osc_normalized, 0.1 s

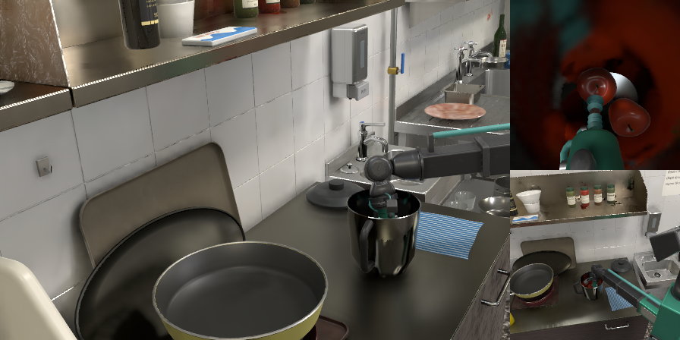R 156 709 58, -39 -6 -92, -8 100 -3, 40. Camera -1008 1220 762, 92 -15 -36, -18 -98 -6

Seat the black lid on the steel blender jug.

[0.000, 0.001, 0.071, 0.000, 0.000, 0.000, -1.00]
